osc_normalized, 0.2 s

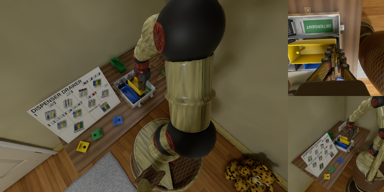R 373 -153 138, -4 0 -100, -100 0 4, 2. Base. Camera 23 147 857, 37 -32 -87, -66 -75 0

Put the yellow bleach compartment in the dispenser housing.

[0.001, -0.002, -0.139, 0.005, 0.026, 0.000, 1.00, 0.000, 0.000, 0.000]
